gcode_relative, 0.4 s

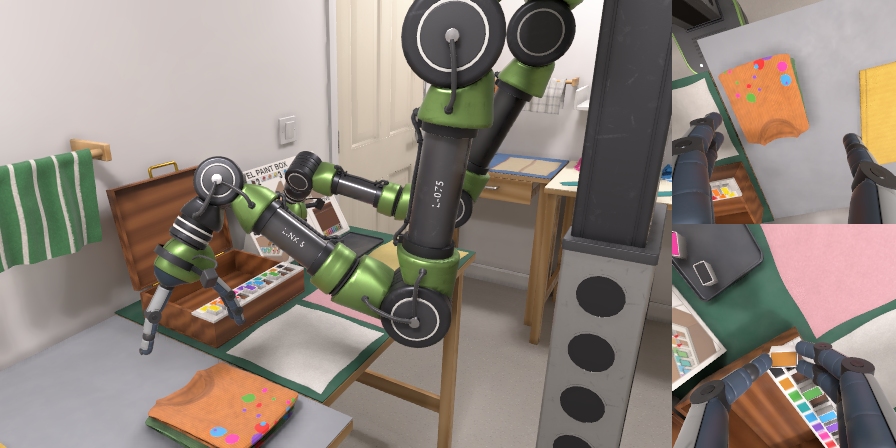R 614 -118 115, 0 0 -100, -90 44 0, 24, tips 0 -21 145, 12 21 147, -12 20 147. L 417 400 209, 0 0 -100, 34 94 0, 126, tips 0 75 145, 12 -74 147, -12 -74 147. Base. Camera -167 873 640, 52 -78 -34, -84 -54 -2

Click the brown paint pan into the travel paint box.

T1 G91 G1 X1.4 Y34.6 Z-2.6 A0.2 B-0.3 C15.9 S9.3
